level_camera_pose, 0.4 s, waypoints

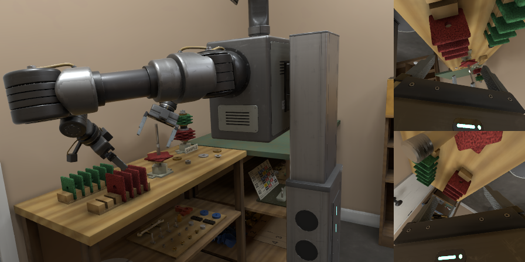R -179 240 1144, -40 82 -41, 87 48 9, 110. L -292 263 989, 31 71 63, -61 -36 71, 110. Base. Camera 418, -1 19 98, 100 6 0
R455560536460582459587548509110 L427566497531571563439464571110 B500500500

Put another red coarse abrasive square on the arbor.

R446571523470586459587507451110 L422577487540571558418499557110
